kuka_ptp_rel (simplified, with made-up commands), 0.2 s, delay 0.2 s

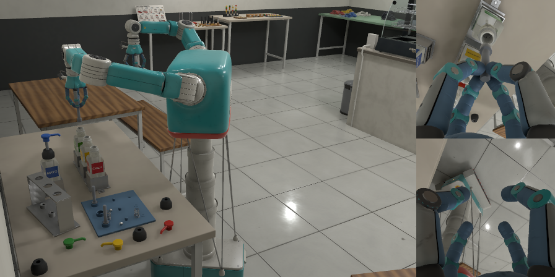R joints 84 94 -69 108 -72 95 13, 399 -423 297, -1 0 -100, -93 -36 1, 49, tips 0 -31 123, 31 0 123, 0 31 123, -31 0 123. L joints 99 47 -80 86 -75 90 -14, 499 153 273, 0 1 -100, 28 -96 -1, 6, tips 0 9 123, 10 0 123, 0 -10 123, -9 0 123. Torso joints 441. Base. Camera -155 1731 825, 7 -92 -39, -100 -8 2

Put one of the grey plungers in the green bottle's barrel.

R: GRIP(48.8)
L: PTP_REL {A1 -0.06, A2 -0.05, A3 -0.04, A4 0.05, A5 -0.05, A6 -0.09, A7 0.07}
L: GRIP(0.0)
